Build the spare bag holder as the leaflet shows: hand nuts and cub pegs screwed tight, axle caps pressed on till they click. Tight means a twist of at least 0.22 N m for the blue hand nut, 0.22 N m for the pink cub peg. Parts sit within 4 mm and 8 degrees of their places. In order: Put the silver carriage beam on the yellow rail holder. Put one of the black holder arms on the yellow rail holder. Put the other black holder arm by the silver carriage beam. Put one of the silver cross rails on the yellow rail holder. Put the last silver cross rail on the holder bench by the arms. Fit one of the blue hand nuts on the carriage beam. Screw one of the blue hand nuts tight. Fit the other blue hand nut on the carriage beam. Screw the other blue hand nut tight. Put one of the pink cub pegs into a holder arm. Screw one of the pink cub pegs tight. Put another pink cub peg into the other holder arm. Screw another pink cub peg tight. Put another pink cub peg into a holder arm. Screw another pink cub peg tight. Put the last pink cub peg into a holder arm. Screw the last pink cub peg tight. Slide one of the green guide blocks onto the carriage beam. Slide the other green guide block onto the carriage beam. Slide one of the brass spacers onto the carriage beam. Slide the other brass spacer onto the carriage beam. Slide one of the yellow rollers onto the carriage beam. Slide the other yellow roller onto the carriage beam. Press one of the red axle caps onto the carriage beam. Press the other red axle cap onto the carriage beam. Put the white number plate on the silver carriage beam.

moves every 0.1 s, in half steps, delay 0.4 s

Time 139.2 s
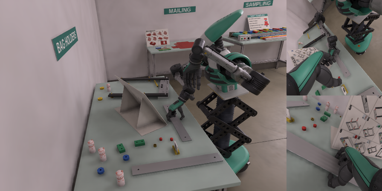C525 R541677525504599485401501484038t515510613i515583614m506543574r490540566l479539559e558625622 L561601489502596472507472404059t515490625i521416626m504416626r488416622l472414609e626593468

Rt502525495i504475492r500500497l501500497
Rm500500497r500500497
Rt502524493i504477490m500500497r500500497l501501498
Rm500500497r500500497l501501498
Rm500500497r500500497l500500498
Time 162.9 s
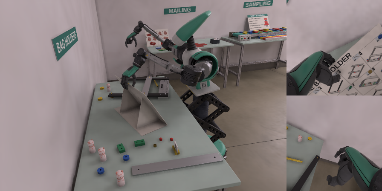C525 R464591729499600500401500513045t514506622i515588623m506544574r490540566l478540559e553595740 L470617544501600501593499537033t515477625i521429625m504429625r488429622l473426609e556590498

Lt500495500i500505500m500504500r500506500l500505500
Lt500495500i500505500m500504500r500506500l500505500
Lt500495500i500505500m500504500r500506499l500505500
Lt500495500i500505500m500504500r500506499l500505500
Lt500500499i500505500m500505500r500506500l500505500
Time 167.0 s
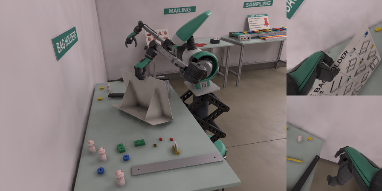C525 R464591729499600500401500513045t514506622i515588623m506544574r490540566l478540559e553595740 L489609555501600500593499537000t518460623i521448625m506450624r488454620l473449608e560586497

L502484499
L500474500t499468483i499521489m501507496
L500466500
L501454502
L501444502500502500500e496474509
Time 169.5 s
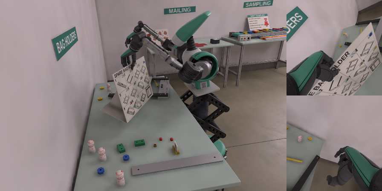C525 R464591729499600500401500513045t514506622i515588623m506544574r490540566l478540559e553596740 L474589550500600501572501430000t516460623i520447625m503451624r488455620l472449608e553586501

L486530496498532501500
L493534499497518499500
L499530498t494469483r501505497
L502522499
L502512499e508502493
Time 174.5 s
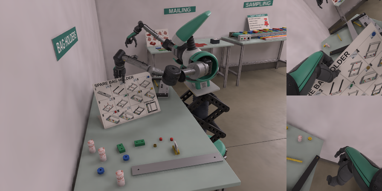C525 R464591729499600499401500513045t514506622i515588623m506544574r490540566l478540559e553595740 L457616569500600501519501402002t516464624i520444626m503450624r486453621l472449608e533596518

L502468499t500514501i501482500m501485501r500479501
L500460500t500507501i500491501m501487501r501486500l501488500
L501456502r502493500
L501456502i500502500m501496500
L501468502
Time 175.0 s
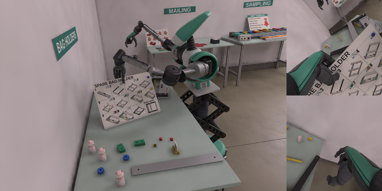C525 R464591729499600500401500513045t514506622i515588623m506544574r490540566l478540559e553595740 L457615569499600502519502402027t515476624i521432625m502436624r486438621l472433609e533595518

L500480500
L500492500
Le502490499
hold
hold
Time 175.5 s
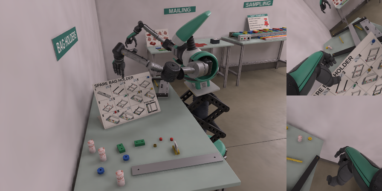C525 R464591729499600500401499513045t514506622i515588623m506544574r490540566l478540559e553595740 L457605569499600502519502402044t515483625i521424625m504424625r488423622l473421609e532591521

hold
hold
hold
hold
hold
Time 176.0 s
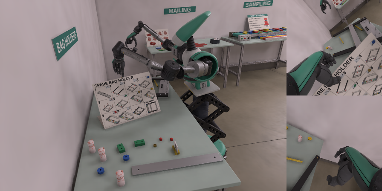C525 R464591729499600500401500513045t514506622i515588623m506544574r490540566l478540559e553596740 L457604569499600502519502402044t515483625i521424625m504424625r488423622l473421609e532589521

L499500498
hold
L500500500
hold
R503500489t501503496i500496494 L506498490499500498500
R506502469t502506498i500496500 L514496471
R509504439t502513499i501487498m500500498r500500498l501500499 L526490444496500498500
R511506411t500501496i500500497m500500501r500499500l501499500 L537486419492500498500
R513508394500502500500t500503499i500497499m500500499r500500499 L544482404490500499500
R515508388t501508498i501493499m500500497r500501498l500500498 L548482399490500499500
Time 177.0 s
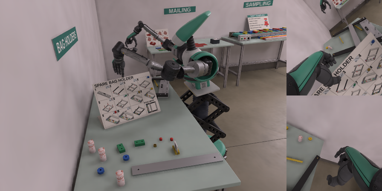C525 R464591728499600499401500513042t514507620i515585620m506544574r490540566l478540559e553596740 L458604568500600502519501402044t515483625i521424625m504424625r488423622l473421609e532589521

R516508390t500498500i500502500m500500501r500501500l500500501 L547482400489500497500e542488460
R514508391t500501499i500499498m500500499r500500499l500500499 L547482400488500495500
R514508391t500504499i500496498m500500497r500500497l500500498 L547482400486500496500
R516510390500502500500m500500497r500500497l501500497e448494474 L547484400484500496500
R515508388t500503499i500497499m500500497r500500497l501501497e445490469 L545482401484500496500
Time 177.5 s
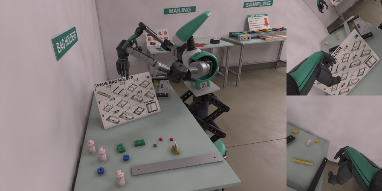C525 R468593704499600500401499514026t516518618i516575619m506544572r490541564l479539558e550596739 L468601546501600494519494402044t515483625i521424625m504424625r488423622l473421609e540589511

R513508389t500494496i500504494m500500505r500499503l500500503 L545482401484500496500
R514508391499500498500t499492494i499508494m500500505r500499503l499500503 L547482400484500496500
R516510390t499490500i499511502r500500502e439482450 L548484402481500495500e539462484
R516508390r500500502l500500501e448464449 L546482403481500495500e550444487
R516508390498502501500l501500501e459448448 L547480400480500497500e548442491
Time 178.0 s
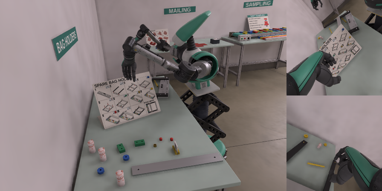C525 R472596676499600500401499515023t516521616i516573616m506544569r490540561l479539555e538594733 L479596520503598482519482404044t515483625i521424625m504424625r488423622l473421609e549586504

R516508390r500500502e464440445 L547482400480500497500e539454496
R516508390e469434437 L547484400479500496500e531456501
R514508391e469436430 L539486415484500496500e521468504
R514508391e473438424 L529488438486500496500e513474506
R514508391500502500500e472450415 L517492465
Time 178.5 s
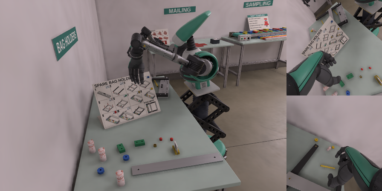C525 R476598645499600500401499516040t515509616i515585617m506544574r490540566l479539559e522584717 L492591491506593464518464408044t515483625i521424625m504424625r488423622l473421609e561575500

R514508391e475456408 L505494485
R513508405e486460418
R511506430e493472439 L498500501
R507502459
R503500485
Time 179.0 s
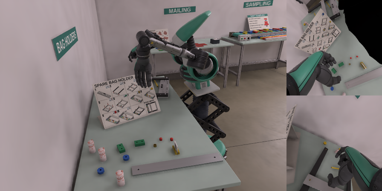C525 R480601620500600501402499517040t515510616i515585617m506544574r490540566l479539560e517572701 L498589477508589456517455412044t515483625i521424625m504424625r488423622l473421609e565569501

hold
hold
hold
B500502501
B501507503
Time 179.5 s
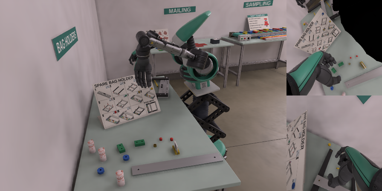C525 R482602607499600500402499517040t515510616i515585617m506544574r490540566l479539560e514566687 L498589477509589456517455412044t515483625i521424625m504424625r488423622l473421609e564569501

B501515505
L502502495500500500500 B502524508
B502532511
B502539514
B502545516
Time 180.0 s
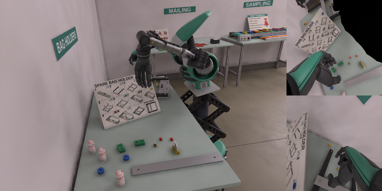C525 R482602605499600500401499517040t515510616i515585617m506544574r490540566l479539560e514566686 L499588475509589456517455413044t515483625i521424625m504424625r488423622l473421609e565569500

B503551519
B504556521
B503561522
B503564522
B503566523
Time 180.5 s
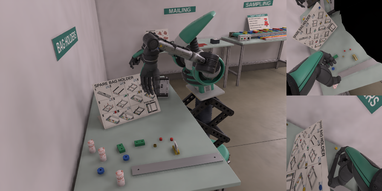C525 R485602577499600500401499511040t515510616i515585617m506544574r490540566l479539560e513566659 L509589448511589456522455414044t515483625i521424625m504424625r488423622l473421609e574569476

B504566524
B504565524
B504564523
B503561522
B503558521
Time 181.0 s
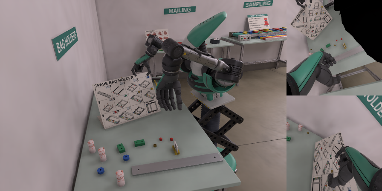C525 R491602540499600500400499504040t515510616i515585617m506544574r490540566l479539560e513566628 L524589412514589457528455415044t515483625i521424625m504424625r488423622l473421609e585569449

B503553519
B503547517
B502540514
B502533512
B502526509
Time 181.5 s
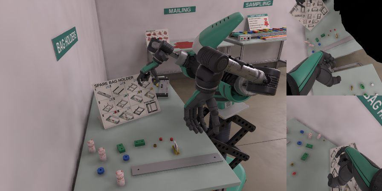C525 R501602500499600500400499496040t515510616i515585617m506544574r490540566l479539560e515566589 L544589376518589459535455418044t515483625i521424625m504424625r488423622l473421609e602569416

B501517507
B501509503
hold
hold
hold
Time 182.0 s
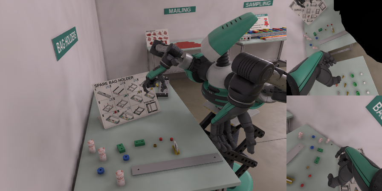C525 R508602477499600500400499492040t515510616i515585617m506544574r490540566l479539560e519566564 L557589355519589460539455419044t515483625i521424625m504424625r488423622l473421609e615569396

hold
hold
R507514486500486500500
R514532474500472500500
R521554455500454500500
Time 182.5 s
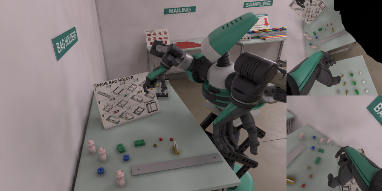C525 R508602477499600500400499492040t515510616i515585617m506544574r490540566l479539560e519566563 L556589355520589459539455420044t515483625i521424625m504424625r488423622l473421609e615569395

R528568441500442500500
R530576434500434500500
R531576432500432500500e484542486
R532576434498432499500e487544481
R532576434498432499500e487548481
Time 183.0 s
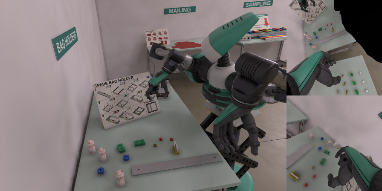C525 R511609470499600500405499469040t515510616i515585617m506544574r490540566l479539560e517570562 L557589355520589459539455420044t515483625i521424625m504424625r488423622l473421609e615569395

R530580434498432499500
R529578432498432501500
R530580434498432501500
R530578434498434501500
R529580436498436499500
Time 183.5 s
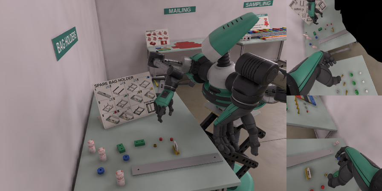C525 R519629453500600501439501421040t515510616i515585617m506544574r490540566l479539560e513581557 L557589355520589459539455420044t515483625i521424625m504424625r488423622l473421609e615570395

R527582439498440499500e508558446
R522582451498450501500e512554451
R515576465498464501500e512550461
R509560481498480501500
R505546495
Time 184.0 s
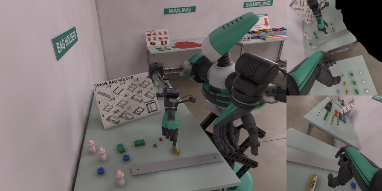C525 R527649437500600501492501400040t515510616i515585617m506544574r490540566l479539560e513596546 L557589355520589459539455420044t515483625i521424625m504424625r488423622l473421609e615569395

R500530500
R500518500
R500508500
R500502500
hold
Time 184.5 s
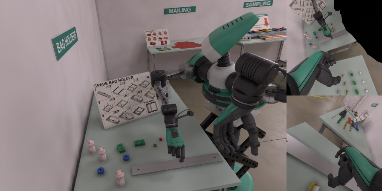C525 R530665430500600500514500401040t515510616i515585617m506544574r490540566l479539560e515608537 L557589355520589459539455420044t515483625i521424625m504424625r488423622l473421609e615569395

R500500500
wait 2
R500514500502500493500
R498530501503500487500
R496544501504500484500
R498546499505500486500
R499534498503500487500
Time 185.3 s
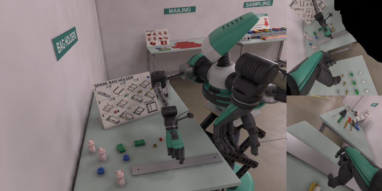C525 R530667430500600500514500401040t515510616i515585617m506544574r490540566l479539560e515608537 L557589355520589459539455420044t515483625i521424625m504424625r488423622l473421609e615569395

R500520500503500489500
R498508501502500493500
R499508502501500498500
hold
R501508502
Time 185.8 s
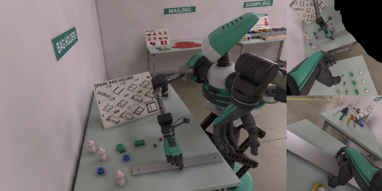C525 R530676430513599503514501401040t515510616i515585617m506544574r490540566l479539560e518617535 L557589355520589459539455420044t515483625i521424625m504424625r488423622l473421609e615569395

Ri500499500
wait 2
R501512502t501505493i501495493
R501514502
R500514500t501505493i501495493
R500508500t500503501i500496500r500501499
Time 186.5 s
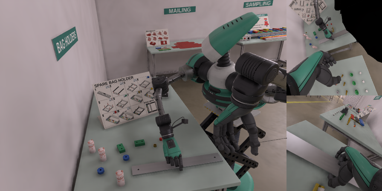C525 R530676430515599503514501401040t515509615i515585616m506544574r490540566l479539560e518617535 L557589355520589459539455420044t515483625i521424625m504424625r488423622l473421609e615569395

Rt500512501i501487500m500500497r500500498l500500498
Rt501521499i503479497r500500497
R501508502t501525496i503476493m500500497r500500497l501500497
Rt502525494i504477491m500500497r500500497
Rm500500497r500500497l501500497
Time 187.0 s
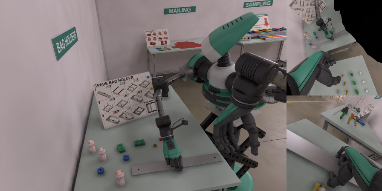C525 R529678430515599504514502401033t516514609i516580609m506544574r490540566l479539559e518618535 L557589355520589459539455420044t515483625i521424625m504424625r488423622l473421609e615569395

Rt502524494i504477491m500500497r500500497
Rm500500497r500500497l500500498
Rm500500497r500500497l500500498
R501506502
R500502500506500500500m500500497r499501498l500501498
R500496500511500501500e502482483
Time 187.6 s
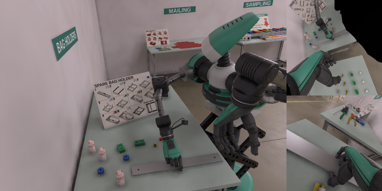C525 R529678430515599504514502401031t516515610i516578610m506544568r491540561l480539555e518618535 L557589355520589459539455420044t515483625i521424625m504424625r488423622l473421609e615569395

R500492500
R500492500m500501499r500502499l500501499
R501490502
R501488502
R500486500
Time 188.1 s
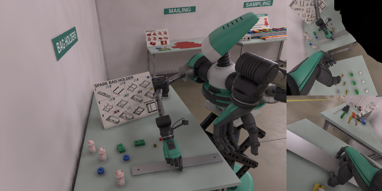C525 R530678430514599507514505401030t516515610i516578610m506544564r490540557l479540552e519617533 L557589355520589459539455420044t515483625i521424625m504424625r488423622l473421609e615569395

R499486498
R500484500
R502482499
R502478499
R500472500
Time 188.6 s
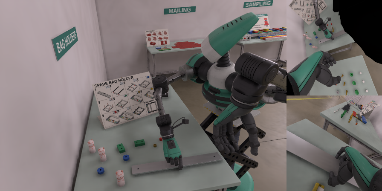C525 R529676430514599509514507401031t515515611i516577610m506545563r490542556l478541551e518615533 L556589355520589459539455420044t515483625i521424625m504424625r488423622l473421609e615570395

R500474500
R501480502
R501488502
Rt502525492r499501499l500501500
R500494500
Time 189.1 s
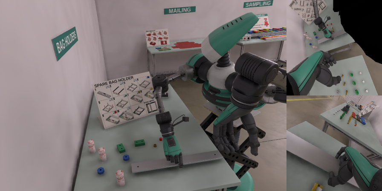C525 R529672430514599508514506401031t515515611i516577610m506545563r490542556l478541551e518613533 L557589355520589459539455420044t515483625i521424625m504424625r488423622l473421609e615570395

hold
hold
hold
R500490500506500500500
R500484500513500501500
R499474502510502499500
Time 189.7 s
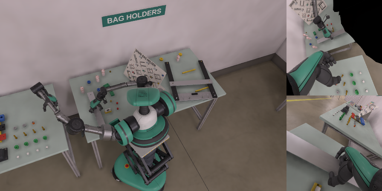C553 R423901504512599488408506461031t515515611i516577610m506545563r489543556l478542551e520844541 L357821458466589471432455442044t515483625i521424625m504424625r488423622l473421609e411801412

R506466508502506494500
R514452520500512498500
R524440530500520500500e532460528
R536428546500530500500e548450538
R544422558500538500500e562446542
R550422566500542500500e568450540
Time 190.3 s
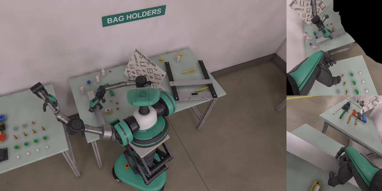C553 R423897504518598490408513463031t515515611i516577610m506545563r489543556l478542551e518841540 L357821458466589471432455442044t515483625i521424625m504424625r488423622l473421609e411801412

R552422570500544500500e570452534
R552422570500544498500t503525491i503479492e568452526
R552424570500544498500e568454520
R552424570500544498500e562458514
R554424570500544498500e562460510
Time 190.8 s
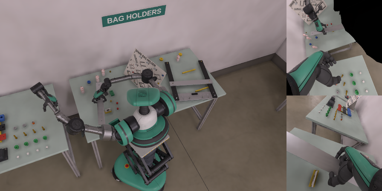C553 R432881516514598485401513489031t515515611i516577610m506545563r489543556l478542551e531830550 L357821458466589471432455442044t515483625i521424625m504424625r488423622l473421609e411801412

R554426572500546500500e558462506
R554426572500546500500e556462502
R554426572500544498500
R554424570500544498500
R552426570500544498500
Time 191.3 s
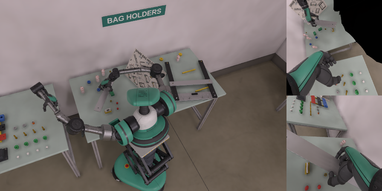C553 R446861536507598480406513532031t516516611i516577610m506545563r489543556l478542551e551817555 L357821458466589471432455442044t515483625i521424625m504424625r488423622l473421609e411801412

R552424570502546500500
R552424570502546498500
R554424570500546498500e524466488
R554424570500544498500e522470488
R552428566500542500500e514470488
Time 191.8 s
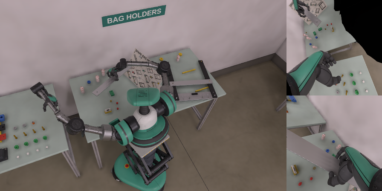C553 R458845552499598479423513563031t516516611i516577610m506545563r489543556l478542551e561811555 L357821458466589471432455442044t515483625i521424625m504424625r488423622l473421609e411801412

R540442552500534500500e508478490
R528460536500524498500e504484492
R514480516
R504490504
R500496498502500500500
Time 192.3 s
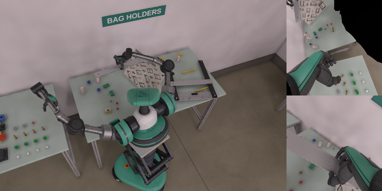C553 R472825571490598481456513589030t516516611i516577610m506545563r489543556l478542551e569803552 L357821458466589471432455442044t515483625i521424625m504424625r488423622l473421609e411801412

hold
hold
hold
B500495498
B499486493
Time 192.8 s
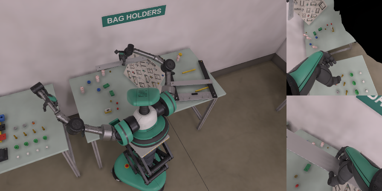C553 R474822575490598482463513592030t516516611i516577610m506545563r489543556l478542551e568802552 L357821458466589471432455442044t515483625i521424625m504424625r488423622l473421609e411801412

B498474488
B498464483
Rt501524491i504478493 B497455479
B496448476
B496442473
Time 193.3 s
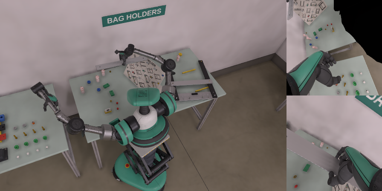C553 R477821577490598483465513593030t516516611i516577610m506545563r489543556l478542551e575802554 L359822462466589471431455443044t515483625i521424625m504424625r488423622l473421609e415801417

B496438471
B495435469
B494434469
B495435470
B495439472
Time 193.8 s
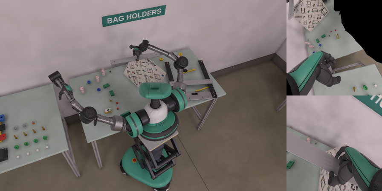C553 R507822593488598483471513595030t515516611i517578611m506545563r489543556l478542551e600802562 L381821486463589474427455448044t515483625i521424625m504424625r488423622l473421609e431801436

B496444474
B496451477
B498459481
B498469486
B499480491
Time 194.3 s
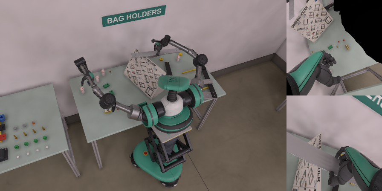C553 R557822613486598484482513598030t515516611i517578611m506545563r489543556l478542551e647802572 L419820522460589478422454457044t515483625i521424625m504424625r488423622l473421609e464801468

B499491495
hold
hold
hold
hold
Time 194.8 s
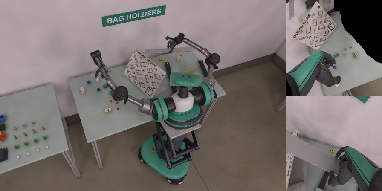C553 R580822621485598485488513598030t515516611i517578611m506545563r489543556l478542551e665802574 L438820537459589480420454461044t515483625i521424625m504424625r488423622l473421609e477801479

hold
hold
hold
hold
hold
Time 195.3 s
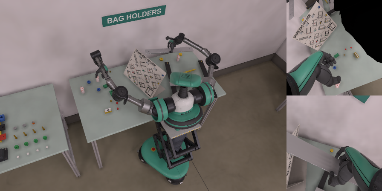C553 R580822620485598485488513598030t515516611i517578611m506545563r489543556l478542551e665802574 L437821537459589480420455461044t515483625i521424625m504424625r488423622l473421609e477801479

R502496499
R507502504
R518512514t503524491
R535528530501500502500
R552542546
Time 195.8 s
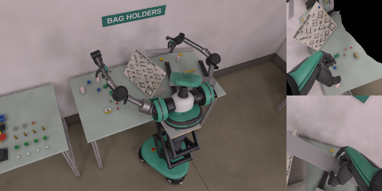C553 R579822620485598485488513598030t515516611i517578611m506545563r489543556l478542551e665802574 L437821537459589480420455461044t515483625i521424625m504424625r488423622l473421609e477801478

R560554556
R563556558
R563556558e535528493
R562556556
R562556556
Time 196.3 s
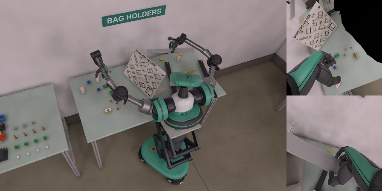C553 R587829627484598485488513598030t516516611i517578611m506545563r489543556l478542551e672808574 L437821537459589480420455461044t515483625i521424625m504424625r488423622l473421609e477801478

R563556558
R563554558
R563556558
R562556556
R562556556e504518501
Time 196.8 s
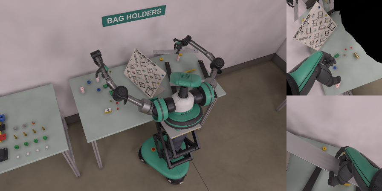C553 R603844643484598485487513598030t516516611i517578611m506545563r489543556l478542551e679816573 L437821537459589480420455461044t515483625i521424625m504424625r488423622l473421609e477801478

R562554556t504524491i502478493e501516502
R560556556e493518506
R560560556
R558560555
R552564548
